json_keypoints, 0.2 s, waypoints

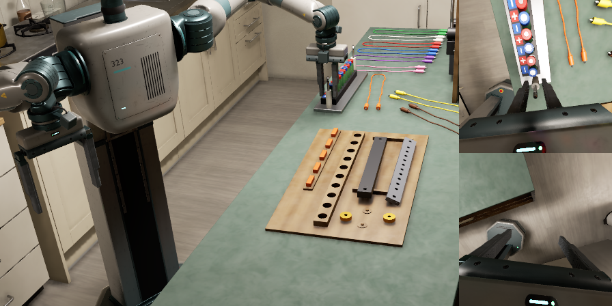R 456 -392 268, 0 0 -100, 0 -100 0, 128. L 197 658 68, 0 0 -100, 89 45 0, 35. Base. Camera 1668 -799 960, -73 50 -47, 61 78 -11
{"right": {"points": [456.7, -392.1, 387.9, 456.4, -318.1, 267.9, 456.4, -466.1, 267.9]}, "left": {"points": [197.0, 657.9, 188.0, 221.2, 670.2, 68.0, 172.4, 645.6, 68.0]}, "base": [0.0, 0.0, 0.000]}

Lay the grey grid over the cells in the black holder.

{"right": {"points": [456.3, -392.3, 387.9, 456.2, -318.2, 268.0, 456.2, -466.2, 267.8]}, "left": {"points": [196.3, 658.5, 223.6, 220.7, 670.6, 103.6, 172.7, 646.1, 103.5]}, "base": [-0.6, 0.5, 0.000]}
